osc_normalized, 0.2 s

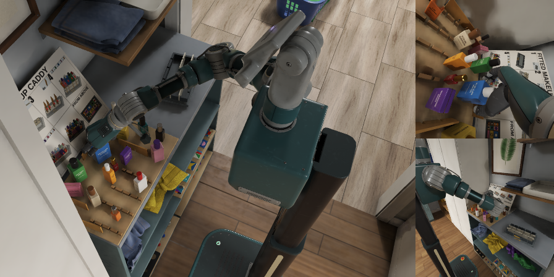R 576 -25 92, 36 -18 -91, 43 90 -1, 68, tips 15 5 125, 24 88 125, 6 88 125, -10 40 66, -22 39 60. Base. Camera 42 571 1321, 15 -52 -84, -93 -36 6

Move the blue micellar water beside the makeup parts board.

[-0.001, 0.001, -0.020, 0.000, 0.000, 0.000, -0.42, 0.000, 0.000, 0.000, 0.000, 0.000, 0.000, 0.000, 0.000, 0.000, 0.000, 0.000, 0.000, 0.000, 0.000, 0.000, 0.000, 0.000, 0.000]
